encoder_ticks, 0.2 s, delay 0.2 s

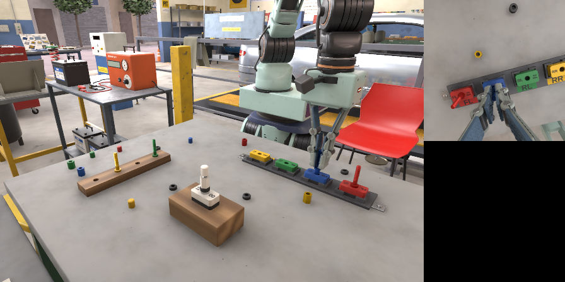R joints -47 30 -6 101 4 49 39, 394 336 945, 0 0 -100, 0 -100 0, 6. Torso joints 359. Base. Camera 917 512 1201, -67 -63 -39, -68 73 -1
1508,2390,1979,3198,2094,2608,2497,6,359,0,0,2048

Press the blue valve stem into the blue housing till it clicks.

1510,2416,1982,3202,2097,2578,2496,0,359,0,0,2048
